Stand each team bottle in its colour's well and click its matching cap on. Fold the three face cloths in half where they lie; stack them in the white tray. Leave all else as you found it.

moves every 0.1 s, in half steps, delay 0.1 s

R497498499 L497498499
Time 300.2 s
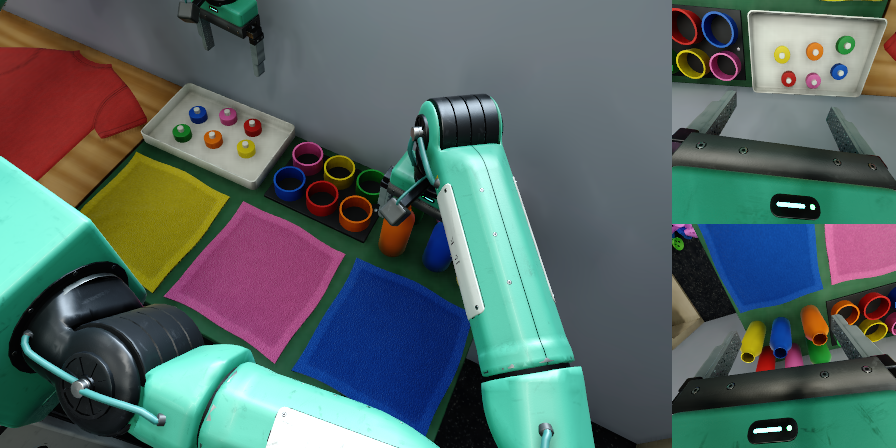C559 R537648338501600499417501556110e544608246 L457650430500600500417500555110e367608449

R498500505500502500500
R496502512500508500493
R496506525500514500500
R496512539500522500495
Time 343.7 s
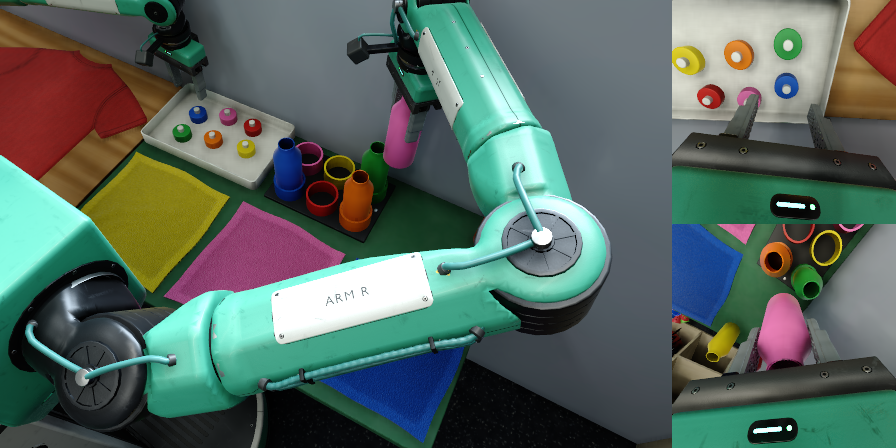C559 R530645389500600498471502596054e544588297 L426687448500600500417500556060e333627451

R422496539e481484557
R424496538e480486558
R425496540e478488560
R426498542e475490563
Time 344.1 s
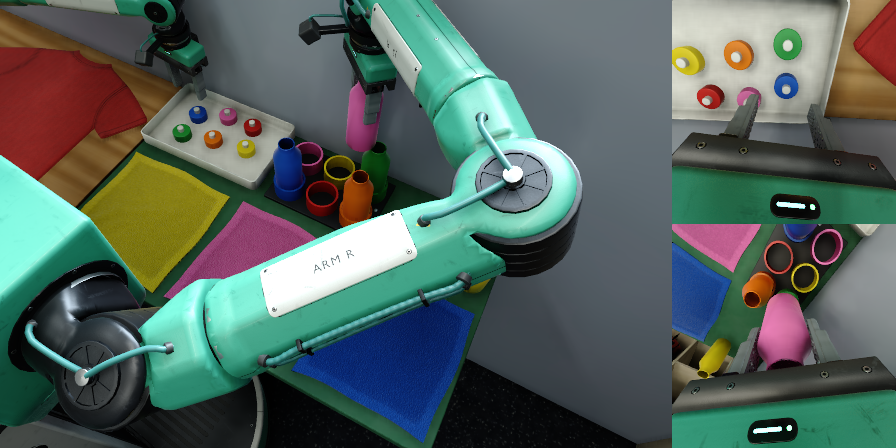C559 R513644398500600498471502596054e540584310 L426687448500600500417500556060e333627451

R428504544e472494567
R431508547e470498567
R435514552e469502570
R443526549e470510567
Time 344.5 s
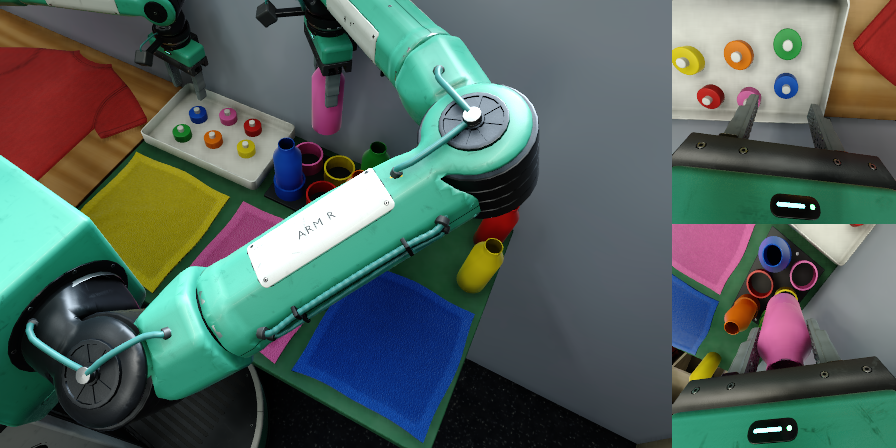C559 R498646409500600498471502596054e533583324 L426687448500600500417500556060e333627451

R455544541e476520559
R472562524e489530542
R489570510e499536528
R499570503e504536518
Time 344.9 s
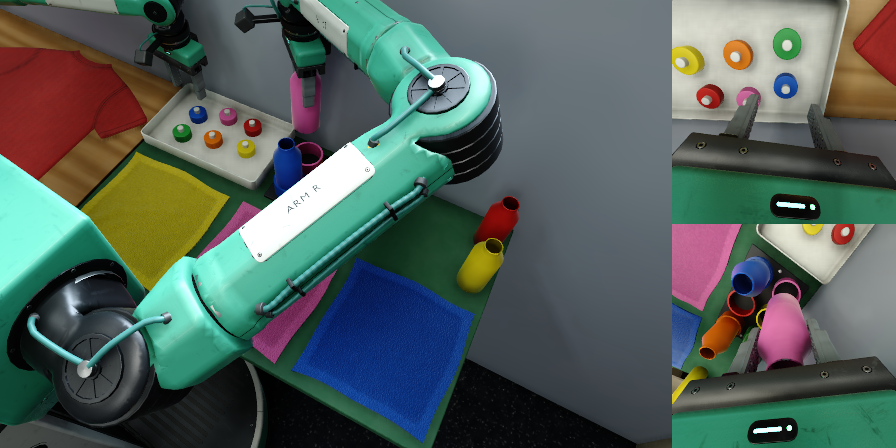C559 R491659416501600498470502595054e530588334 L425687449500600500417500556060e332627451

R502562499501502502500e503530514
R499552498
R499542498
R499536498
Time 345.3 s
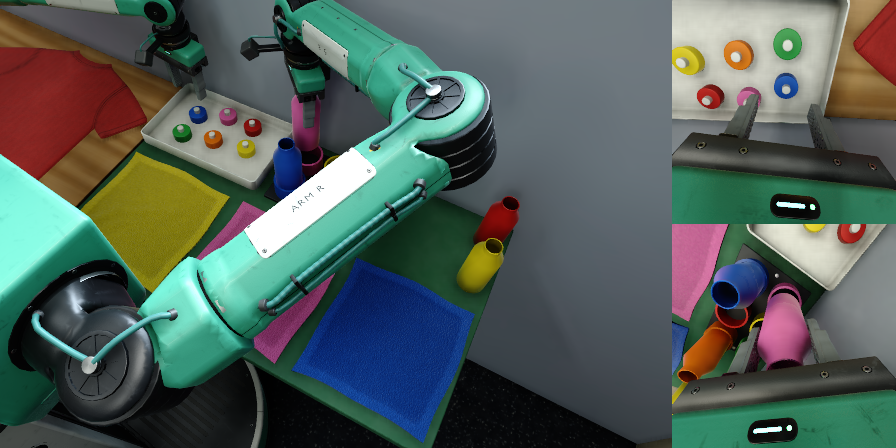C559 R491673417500600498471502596054e531594336 L425687448500600500417500556060e332627451

R502528499
R500520500
R499510498
hold
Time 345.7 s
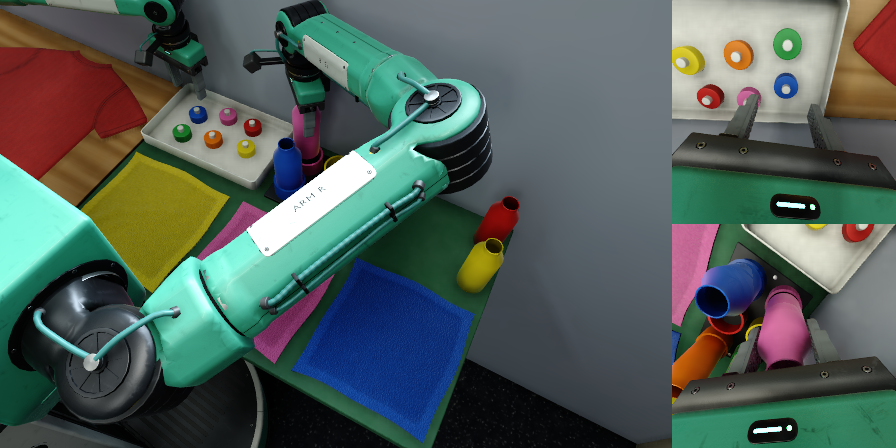C559 R491677417500600498471502596054e531596337 L426687449500600500417500556060e332627451

hold
R501498497
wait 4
R501500496502500499500
R504504494
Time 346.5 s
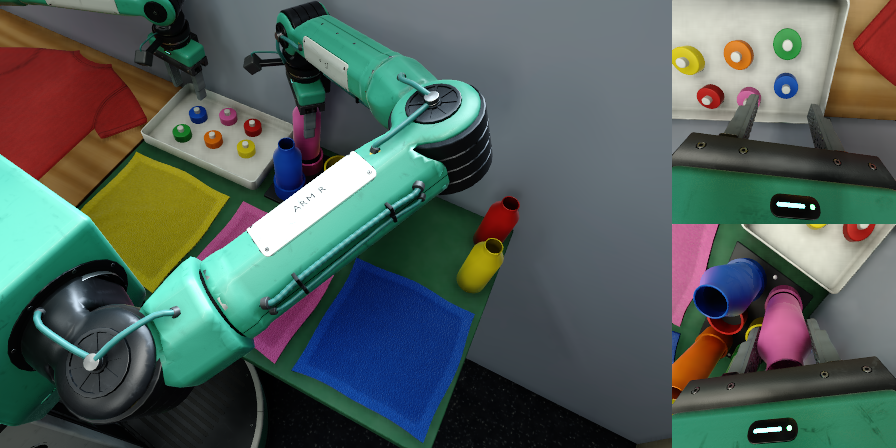C559 R492677417500600499471501596054e531596337 L426687449500600500417500556060e332627451

R504506494504498499500
R501508496
R499510498
R499510498
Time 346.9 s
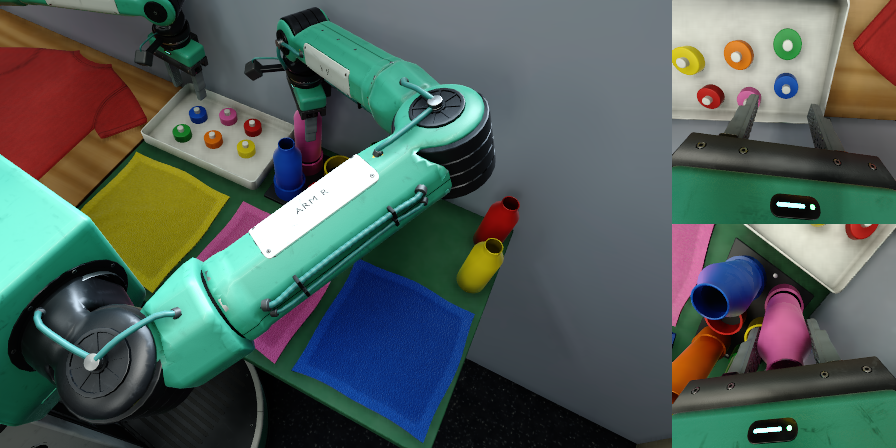C559 R492680416501600500470500595054e532597336 L426687448500600500417500556060e332627451

R501508497
R501508496
R499510496
R499510498
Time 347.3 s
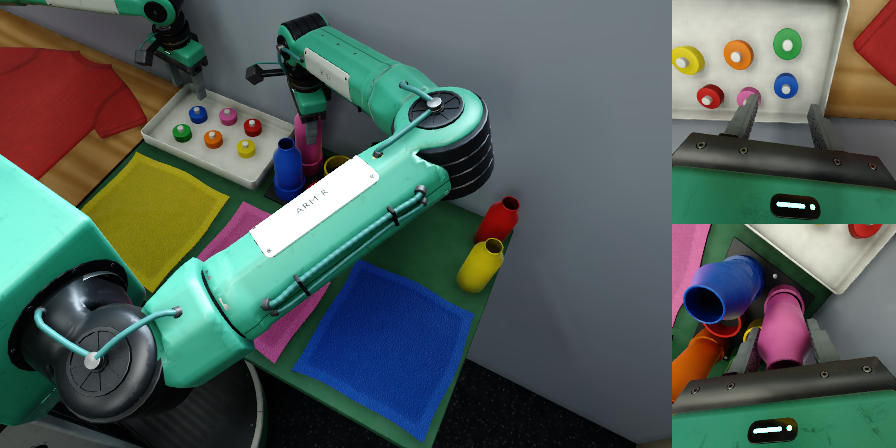C559 R492682416501600500470500595054e532599336 L426687448500600500417500556060e332627451

R499508498
R499508498
R499508498
R499508498
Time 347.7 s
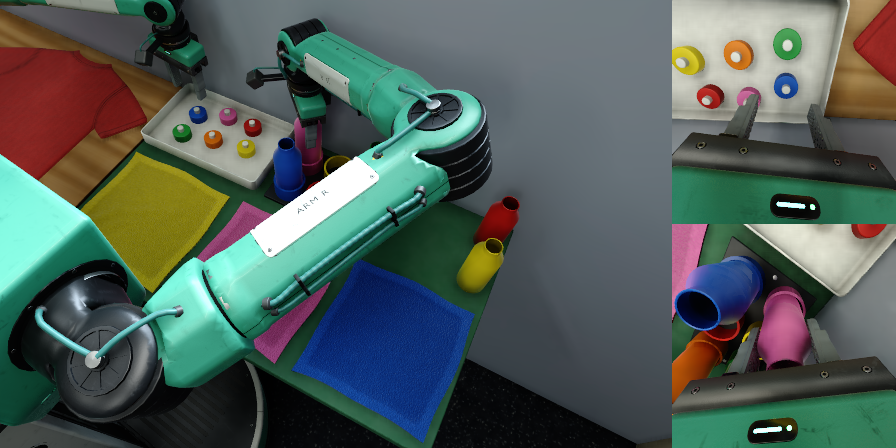C559 R492684416501600500470500595054e532600337 L426687448500600500417500556060e332627451

R499508498
R499510498
R499510498
R499510498
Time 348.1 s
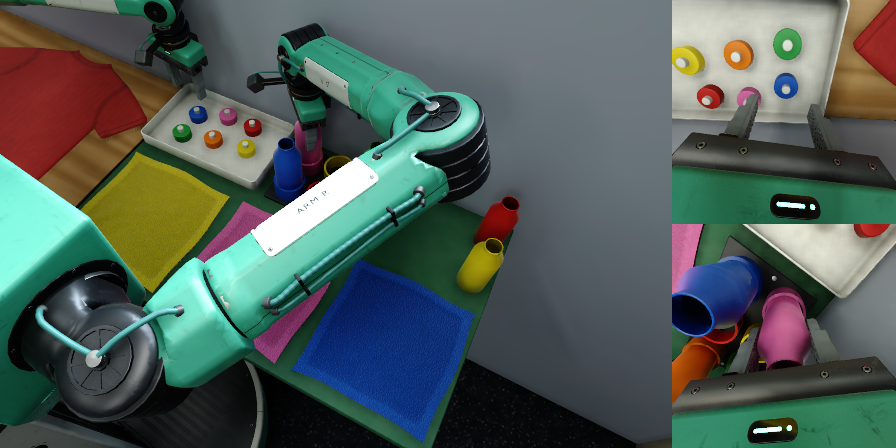C559 R492687416501600500470500595054e532601337 L426687449500600500417500556060e332627451

R499508498
R499508496
R501498497
hold
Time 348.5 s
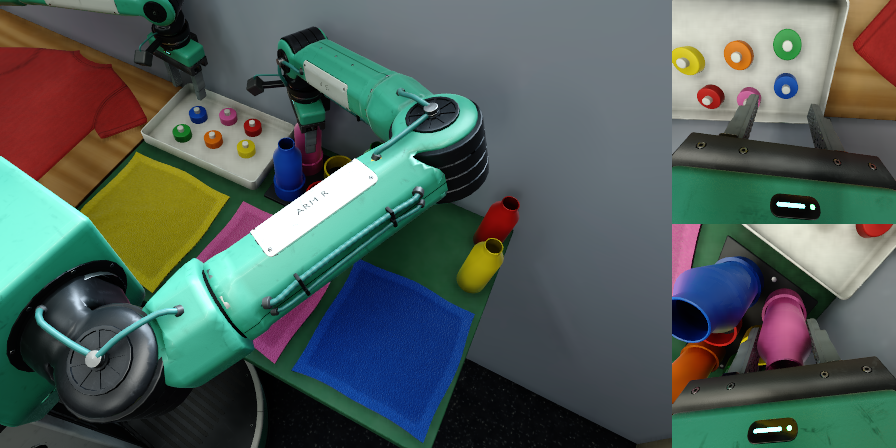C559 R492688416501600500470500595054e532602338 L425687448500600500417500556060e332627451

R499498498500500500505
hold
hold
hold
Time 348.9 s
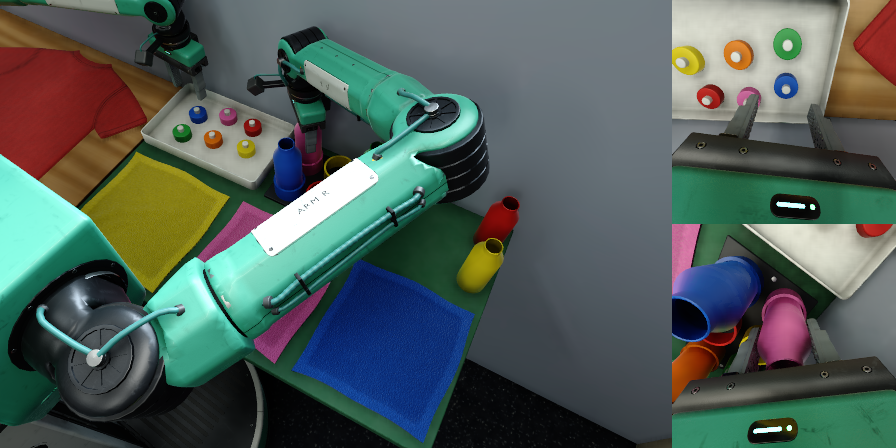C559 R492688416501600500470500595053e532602338 L426687448500600500417500556060e332627451

R501498497501500502523
hold
hold
hold
hold
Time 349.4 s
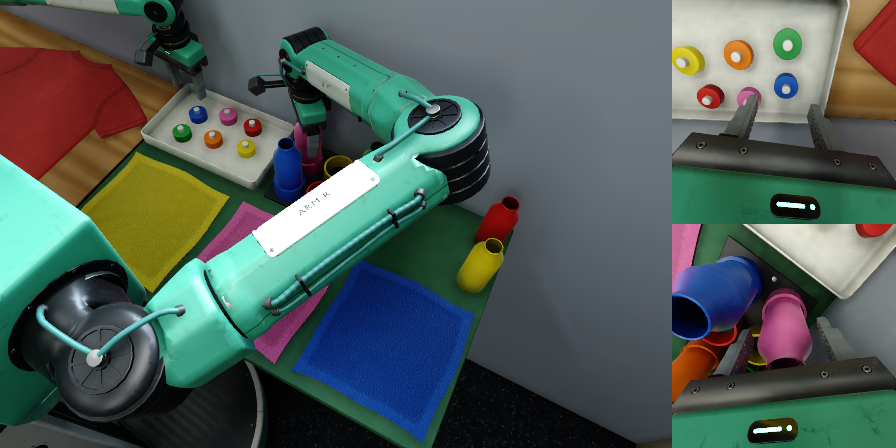C559 R492688416500600500470500595077e532602337 L426687449500600500417500556060e332627451

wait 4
R497498499
hold
hold
hold
R499492496
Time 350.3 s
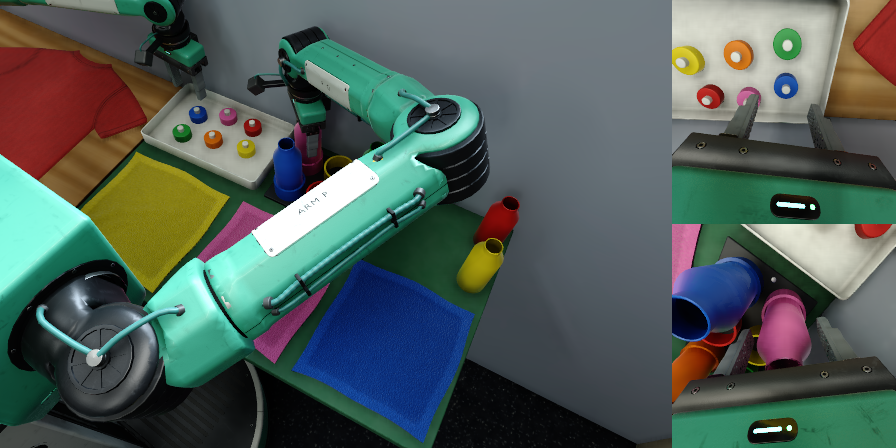C559 R492688416500600500470500595077e532602337 L426687449500600500417500556060e332627451

R499484496
R499476498
R501470496
R501464496
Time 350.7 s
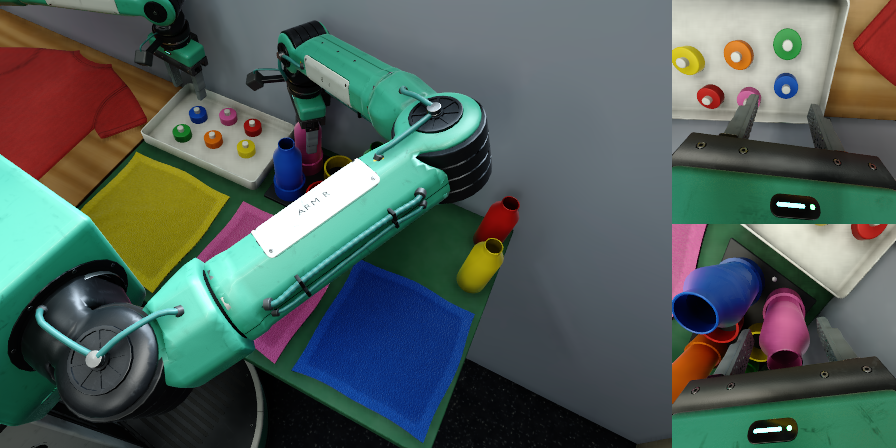C559 R492682416500600501470499595077e533600336 L426687449500600500417500556060e332627451

R499456496
R499448496
R501442496
R507438489e499470485
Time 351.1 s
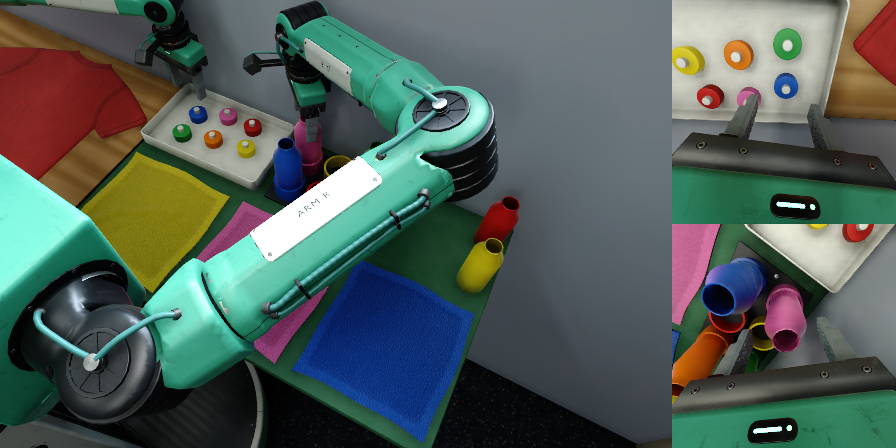C559 R492672416500600501470499595077e533595334 L426687449500600500417500556060e332627451

R514438480
R535456465
R555478452
R565492444
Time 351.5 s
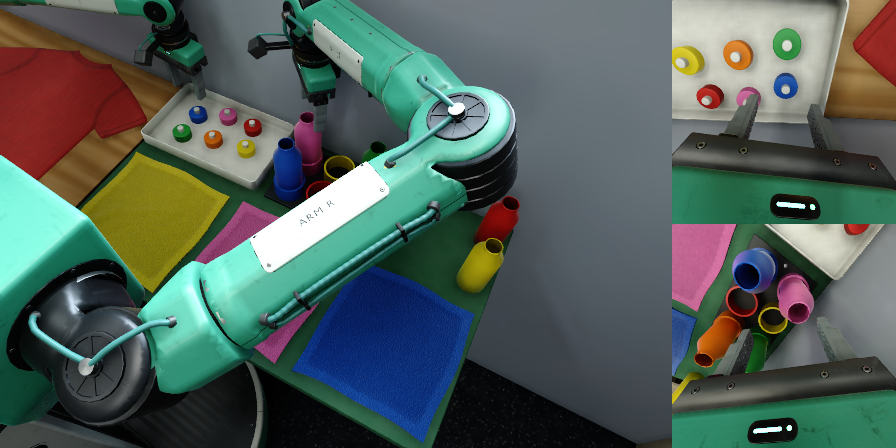C559 R501663407500600501470499595077e537591324 L425687448500600500417500556060e332627451

R565498442e529504437
R563498445
R563498445499502498500
R563500445
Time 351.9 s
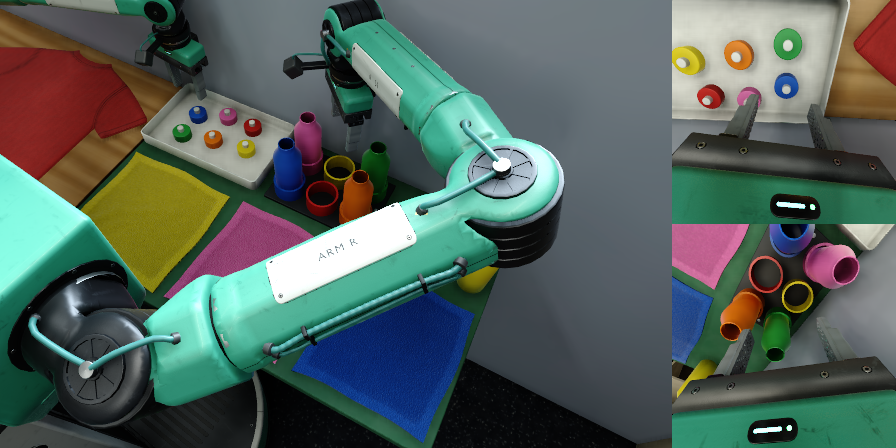C559 R516663395500600500471500596077e543592309 L426687448500600500417500556060e332627451

R565498444
R563498445e515510438
R563498445e511506439
R563498445
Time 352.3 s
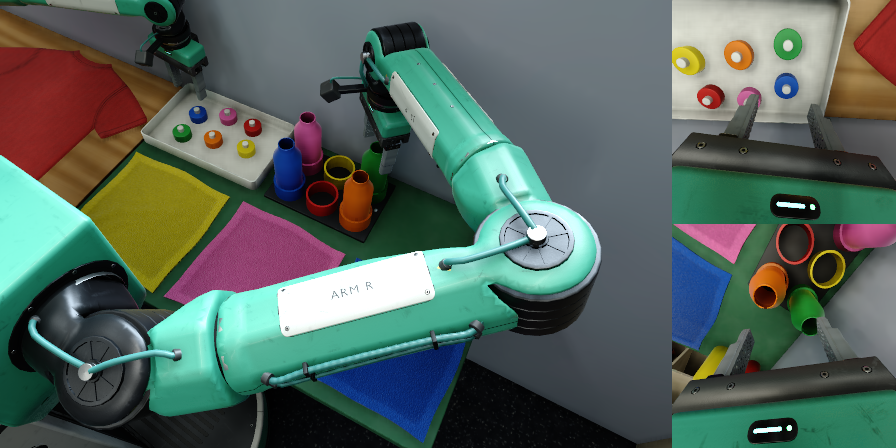C559 R530663383500600500471500596077e547595293 L426687448500600500417500556060e332627451

R563498445
R563498445
R563498445
R562498445e502514449
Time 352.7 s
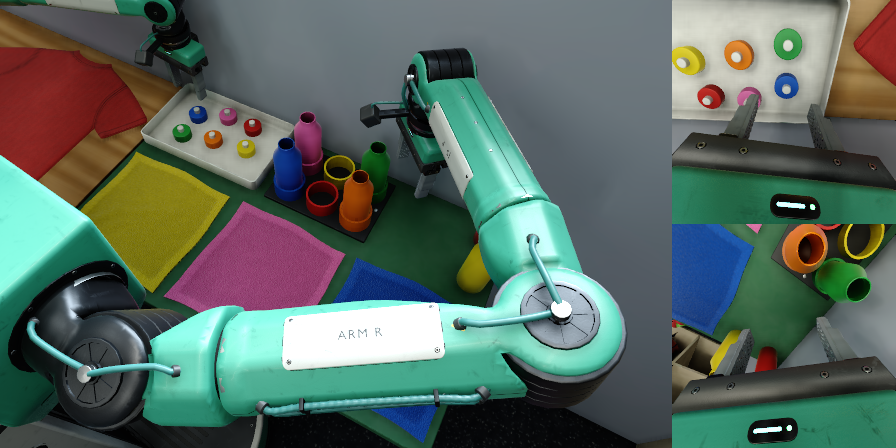C559 R543663372500600500471500596077e549599279 L426687448500600500417500556060e332627451

R562498445499500498503e500512449
R562498447e499514454
R562498447e498516456
R558498448e497516461
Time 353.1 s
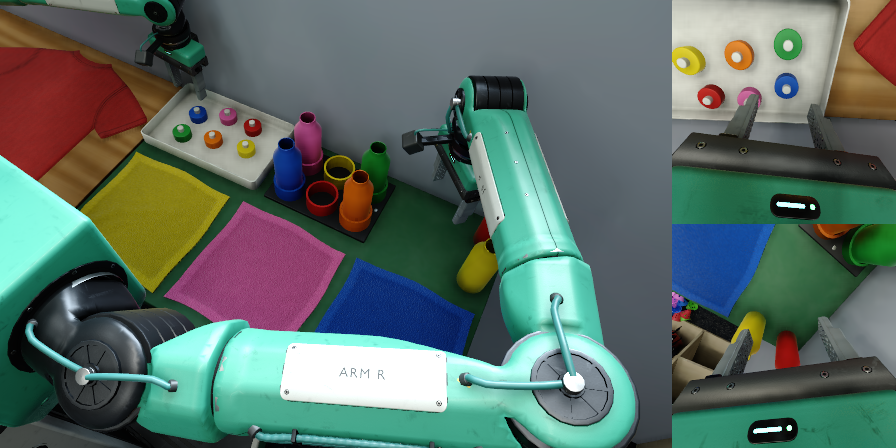C559 R559663358500600500471500596080e548603267 L426687448500600500417500556060e332627451

R555498452e497514465
R551498457
R544498462
R535504467
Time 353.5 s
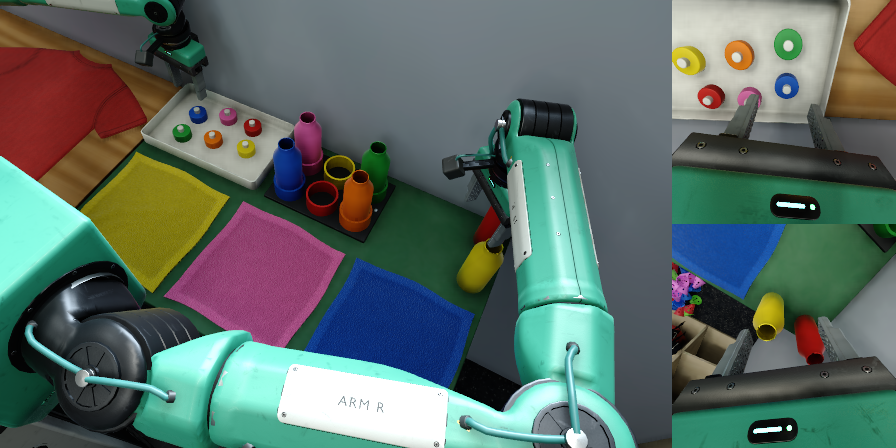C559 R570663349500600500471500596080e547606259 L426687448500600500417500556060e333627451

R529512473
R519518481
R509520489
R502516495
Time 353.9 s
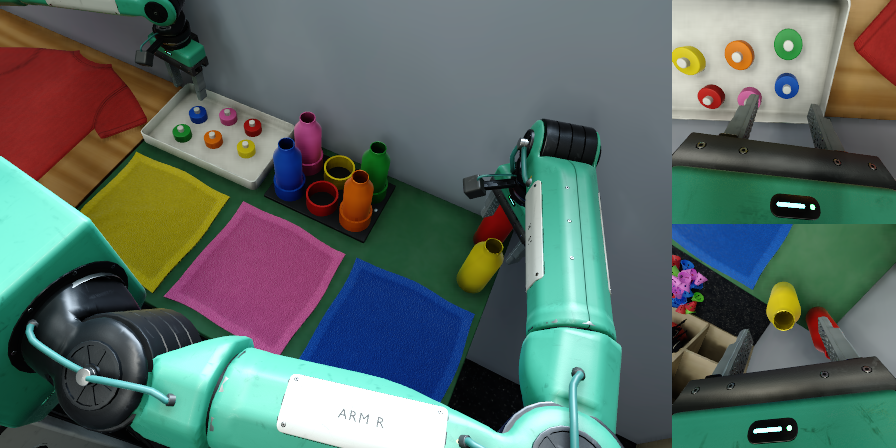C559 R574667345500600499471501596080e547608256 L426687448500600500417500556060e333627451

R499512498
R498506501
hold
hold
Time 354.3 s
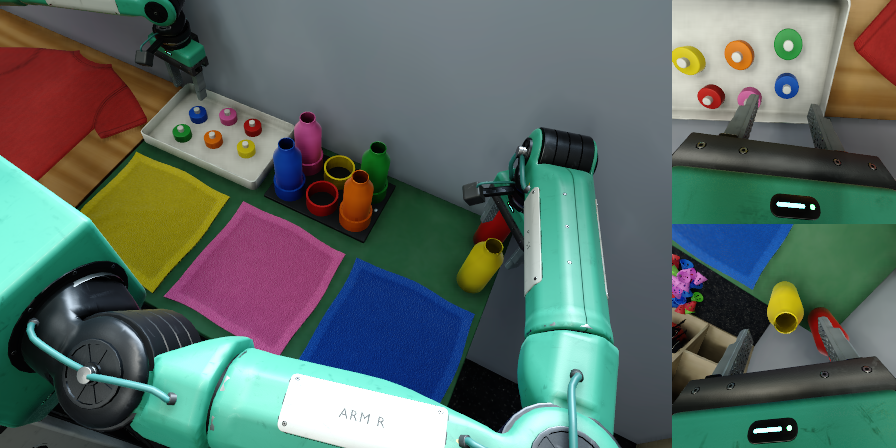C559 R574669345500600499471501596080e547609256 L426687448500600500417500556060e333627451

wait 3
R496496499
R494496500
hold
hold
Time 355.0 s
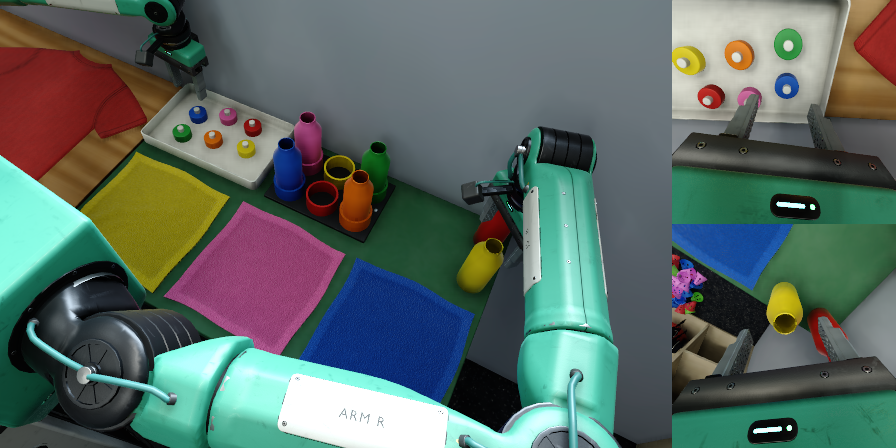C559 R574669345500600499471501596080e547609256 L426687448500600500417500556060e333627451

hold
R497512499
R497528499
R497544499502500499500
R496554499e503506508
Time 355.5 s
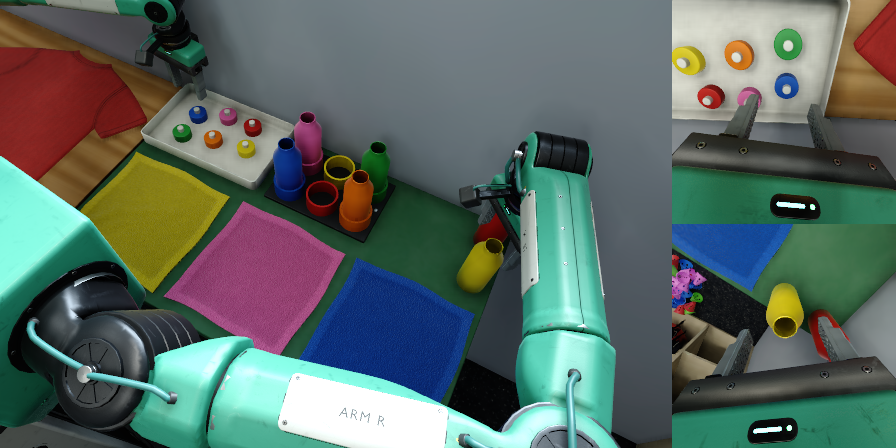C559 R574675346500600500471500596080e547611256 L426687448500600500417500556060e333627451

R496560499
R498556501
R497548499
R497532499
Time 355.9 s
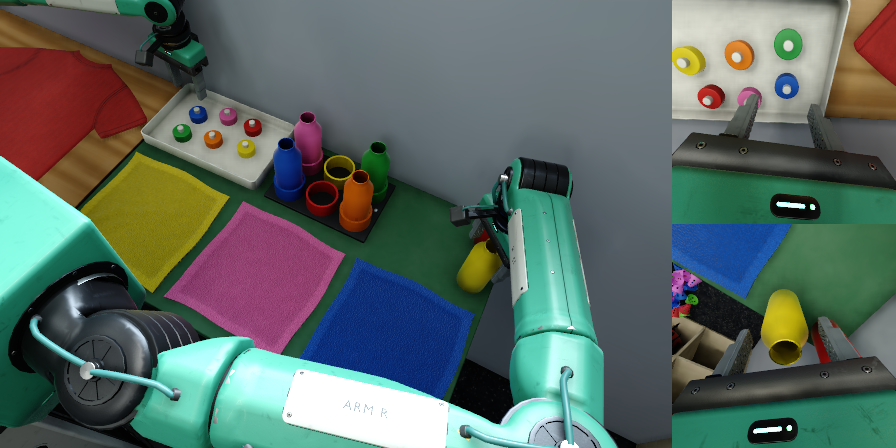C559 R574687346500600500471500596080e548613258 L426687448500600500417500556060e333627451

R497514499
hold
R497498499501500502500
R497498499501500502496
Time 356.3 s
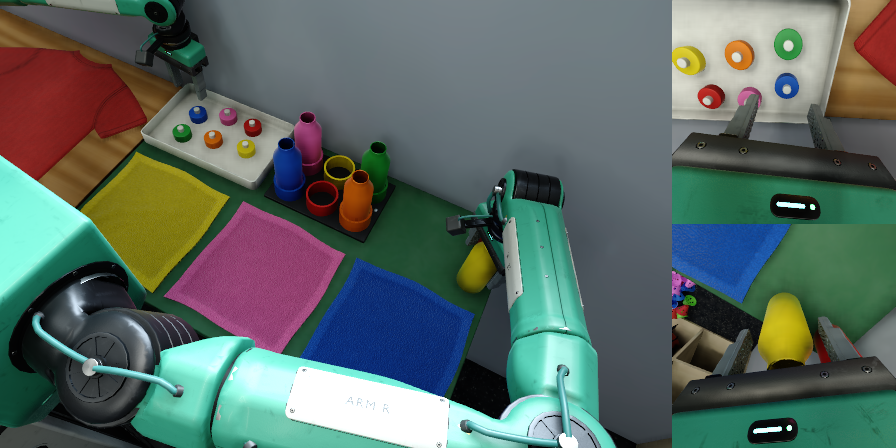C559 R574690345500600500471500596080e548613258 L426687448500600500417500556060e333627451

hold
R497496499500500500496
hold
R498498501499500498496
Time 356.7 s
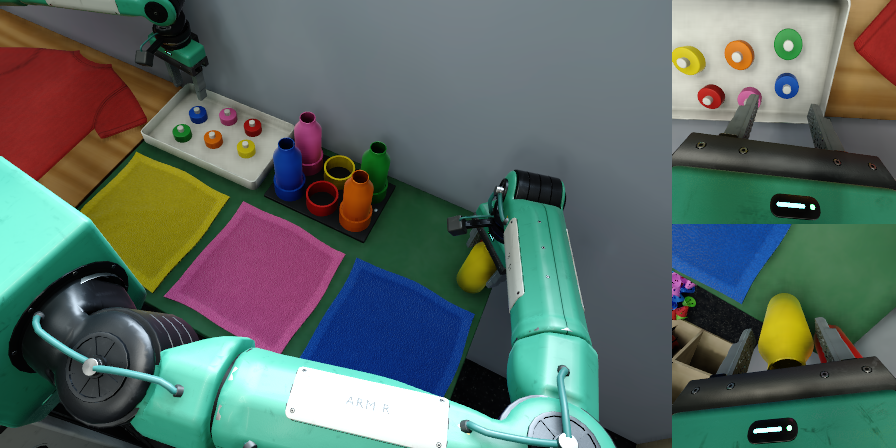C559 R574690345499600500471500596073e548613258 L426687448500600500417500556060e333627451

hold
R496498499500500500496
hold
R497496499500500500496
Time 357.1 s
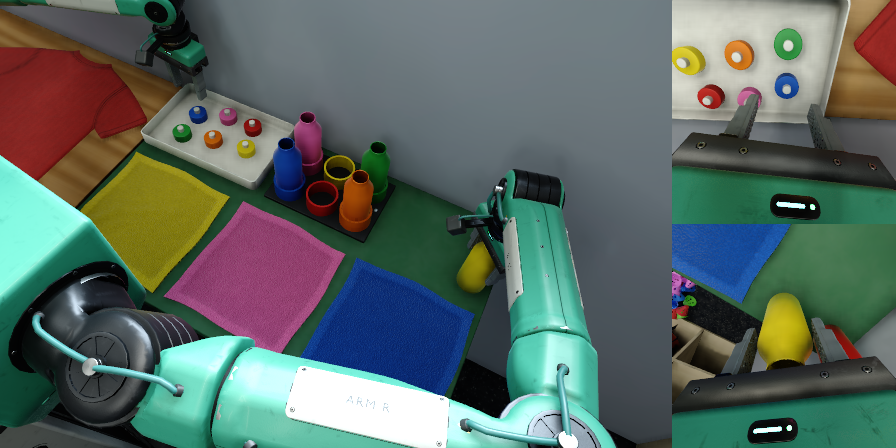C559 R574690345500600500471500596065e548613258 L426687448500600500417500556060e333627451

hold
R498498501502500499496
hold
R497498499500500500496
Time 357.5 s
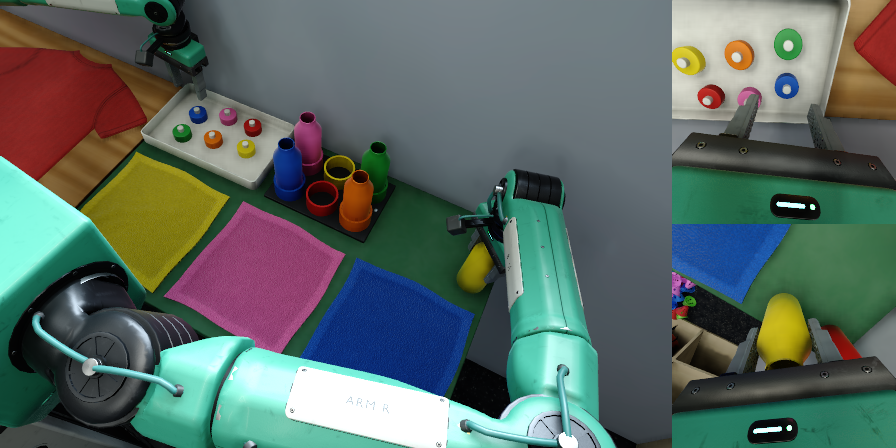C559 R574690346500600501471499596057e548613258 L426687448500600500417500556060e333627451

hold
R497496499500500500496
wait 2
R497492499
R497484499
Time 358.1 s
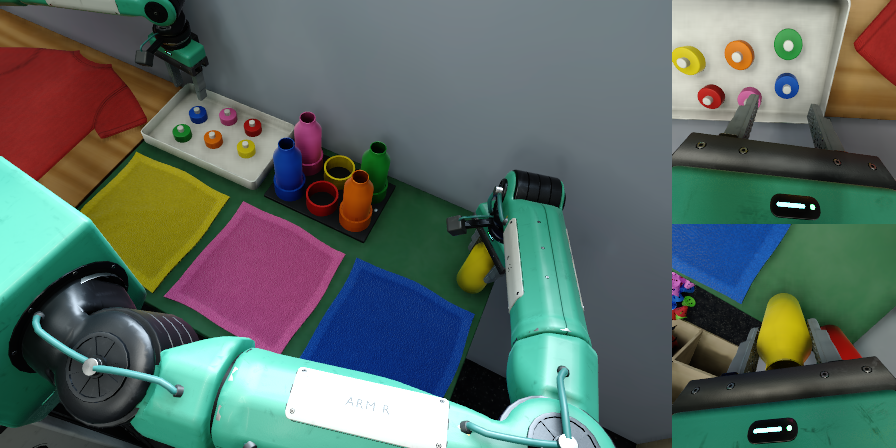C559 R574690345500600501471499596055e548613258 L426687448500600500417500556060e333627451

R497476499
R497470499
R497464499
R498456501
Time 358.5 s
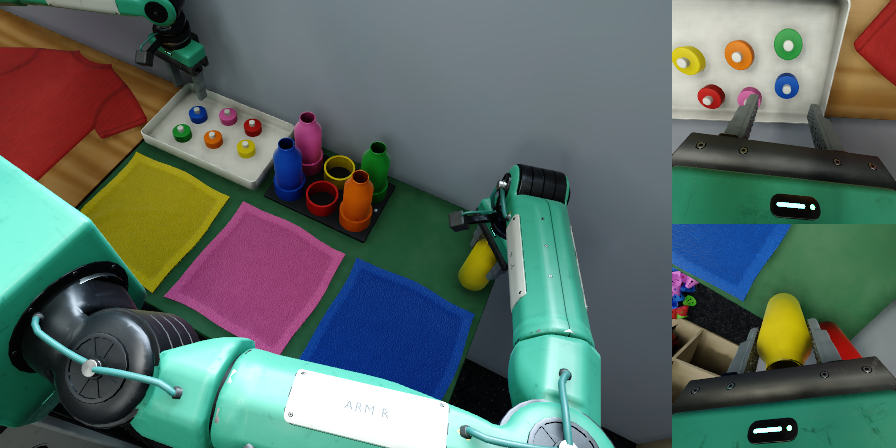C559 R574684345500600501471499596055e548612256 L426687448500600500417500556060e333627451

R498450501e499484504
R499442498e498482501
R497434499e498484501
R496430499497498499500e499484503
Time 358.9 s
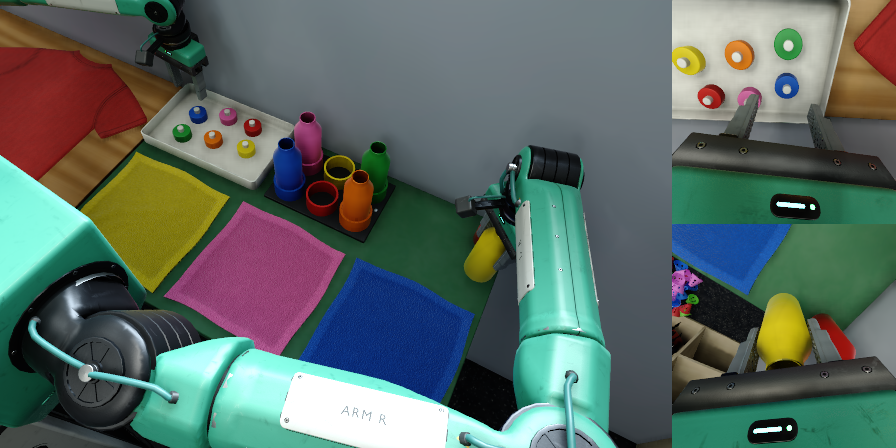C559 R574674345500600501471499596055e547609255 L426687448500600500417500556060e333627451

R495422504e499478511
R488420508e499478511
R475420519e501474521
R464428529500500500500e501470529
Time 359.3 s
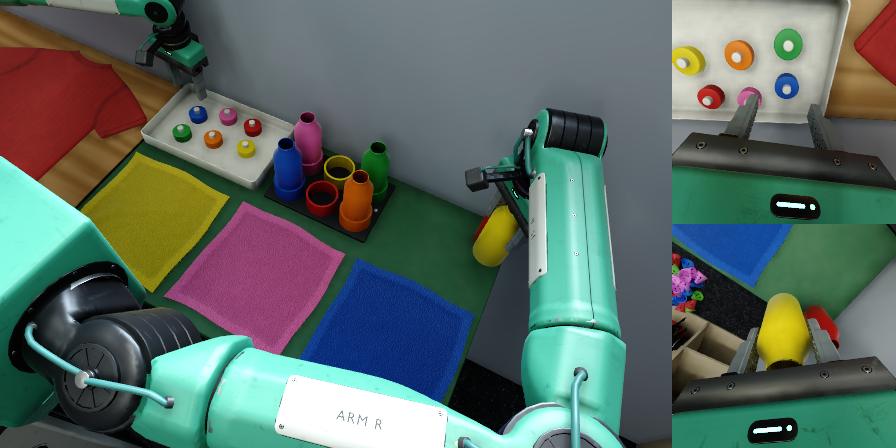C559 R571655348500600500470500596055e547605257 L426687448500600500417500556060e333627451

R451442542e502468537
R442460552e504470547
R437476557e503472552
R435490558e502476556
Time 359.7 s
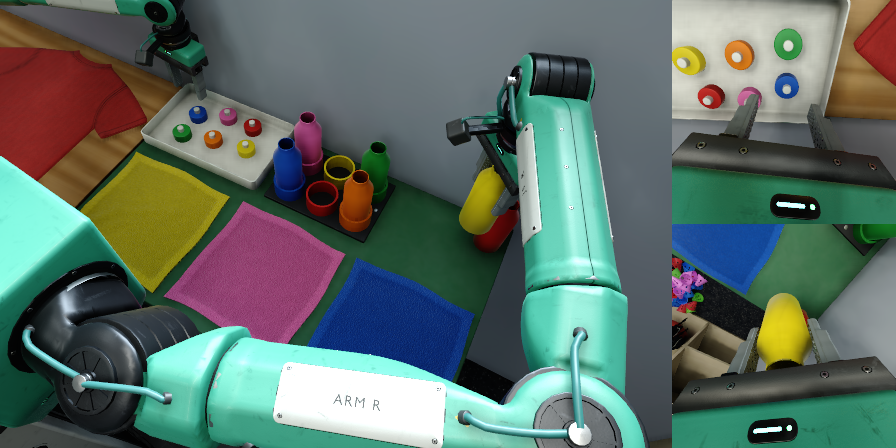C559 R561646357500600500470500596055e547598266 L426687448500600500417500556060e333627451

R431496559e501476559
R431498557e499478559
R433498557e497478565
R435498556e495478565
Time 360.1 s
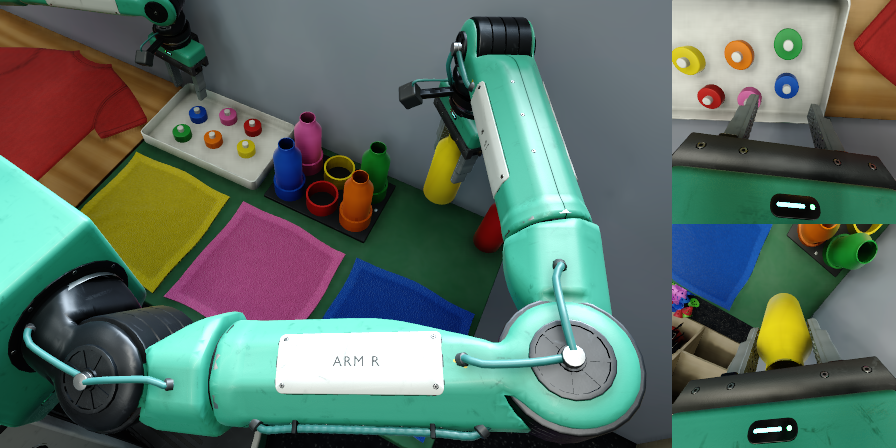C559 R545645372501600500471500596055e547593279 L426687448500600500417500556060e333627451

R435498558
R433498559
R433498559498500501500
R435498558e483482575
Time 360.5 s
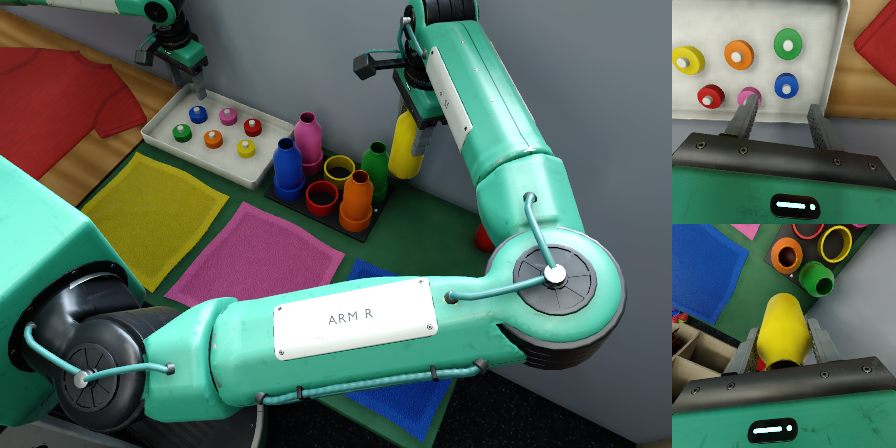C559 R532645384501600500471500596055e545589294 L426687448500600500417500556060e333627451

R435498556e480482572
R435498556e478484571
R435500558e476490572
R437506555e476496572
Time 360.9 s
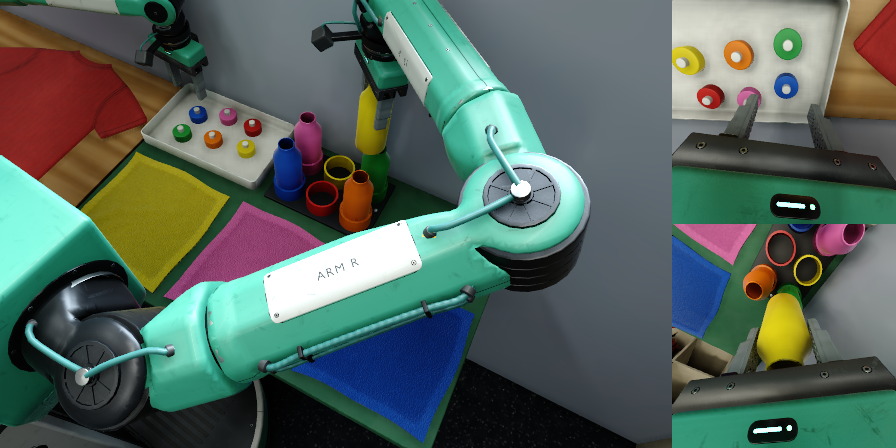C559 R516646400501600499470501596055e540585310 L426687448500600500417500556060e333627451

R451530542e484510558
R469554527e491520543
R487566511e501530527
R496566501e505530515
